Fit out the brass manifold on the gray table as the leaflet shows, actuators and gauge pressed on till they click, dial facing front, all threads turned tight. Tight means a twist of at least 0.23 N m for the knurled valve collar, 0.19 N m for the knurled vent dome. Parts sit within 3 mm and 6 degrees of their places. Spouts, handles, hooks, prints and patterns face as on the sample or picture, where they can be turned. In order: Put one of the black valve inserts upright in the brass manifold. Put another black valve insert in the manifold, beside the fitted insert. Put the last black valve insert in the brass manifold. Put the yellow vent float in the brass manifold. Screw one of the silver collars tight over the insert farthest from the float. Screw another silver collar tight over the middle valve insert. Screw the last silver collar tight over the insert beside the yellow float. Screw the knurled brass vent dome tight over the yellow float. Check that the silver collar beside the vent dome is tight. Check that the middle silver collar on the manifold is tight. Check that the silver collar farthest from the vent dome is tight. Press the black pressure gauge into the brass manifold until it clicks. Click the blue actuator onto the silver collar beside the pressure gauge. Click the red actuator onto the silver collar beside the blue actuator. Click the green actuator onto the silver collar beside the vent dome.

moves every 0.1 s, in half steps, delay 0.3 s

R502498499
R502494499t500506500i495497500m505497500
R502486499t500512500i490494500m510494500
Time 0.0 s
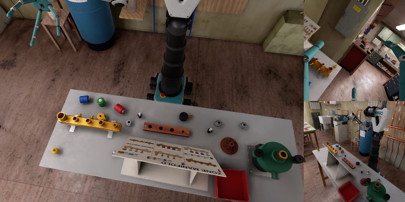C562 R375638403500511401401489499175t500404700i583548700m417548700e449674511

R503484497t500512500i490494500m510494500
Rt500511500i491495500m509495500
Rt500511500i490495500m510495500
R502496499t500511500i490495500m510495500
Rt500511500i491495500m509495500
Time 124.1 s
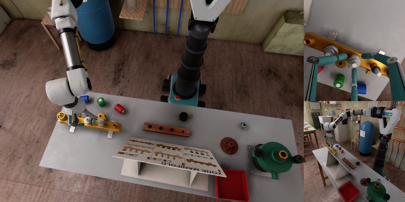C562 R417711335500600501404500529043t500472700i524514700m476514700e420605421

R542408505488478508500t500499500i501501500m498501500
R563412505485472511500e487474542
R584426506483470512500
R605448505480468511500
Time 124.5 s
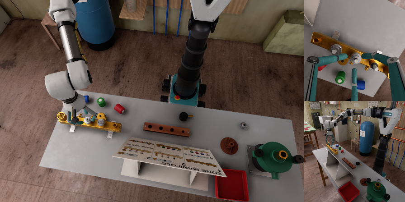C562 R419702335498600497403499525043t500472700i524514700m476514700e418603425

R620470507480466509500
R631486507480464509500
R639494507480464509500
R643498506480466511500e503506484
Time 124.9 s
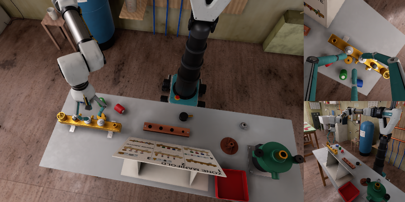C562 R431689335493599486401494508046t500471700i525515700m474515700e416599432

R643498506480466511500
R641500506480466511500
R641500506480466511500
R639500507484468509500
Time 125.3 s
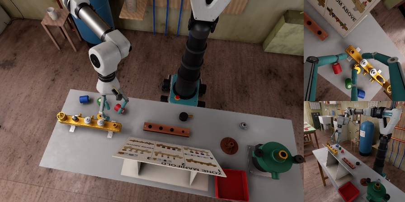C562 R454687334491596473402487488046t500471700i525515700m474515700e416601432

R638498505488466508500e527514430
R638498503493466504500
R638498503497466503500
R638500503501466502500e541510419
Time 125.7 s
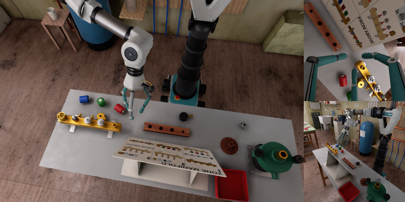C562 R478687334491591460407478470046t500471700i525515700m474515700e419604423

R637498501500466500500e548504417
R637498501500466500500
R637498501500466500500
R638498503500464500500e563508422
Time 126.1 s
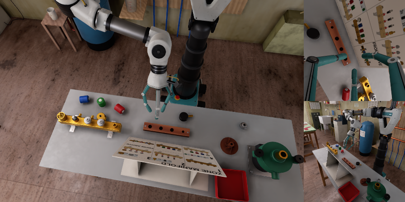C562 R502687334497590456416474453046t500471700i525515700m474515700e426606408

R637498501501464502500e569506422
R637496501501466502500e581500421
R637496501502466506500e593492417
R639496500506466506500e602488420
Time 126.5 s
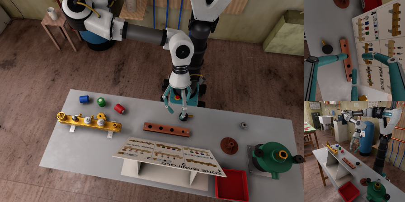C562 R527687334506590457428474436046t500471700i525515700m474515700e437607392

R639496499509466510500e612484423
R640496498511466509500e618480430
R639498499512466511500e622478437
R640496498514466510500e627482445
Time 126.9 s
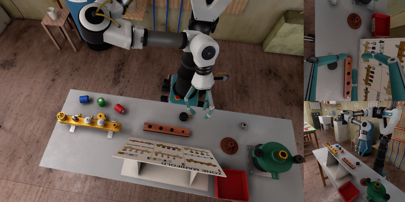C562 R551687334512591460443473422046t500471700i525515700m474515700e454606376

R639496499514466510500e629486456
R637500499513466508500e625490465
R628510498513466508500e624500474
R613528498514466510500e616512483
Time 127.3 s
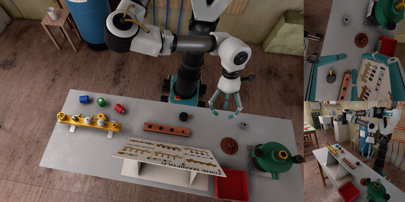C562 R575687334513594470462476410046t500471700i525515700m474515700e477603364

R596550498515466512500e611526491
R575578498515466514500e602538498
R556600498515466514500e596554504
R539614498515468514500e585562510
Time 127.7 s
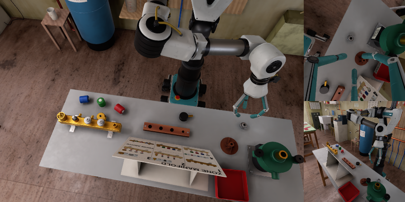C562 R598689334512597481483483403046t500471700i525515700m474515700e500602359

R529616499515470514500e581564515
R521602499512476511500
R516580499509482508500
R508554499504490505500
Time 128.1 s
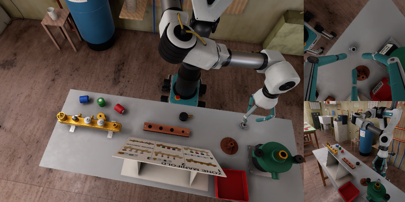C562 R608705334506600493504493400046t500471700i525515700m474515700e517610359

R504532501
R501516502
hold
hold
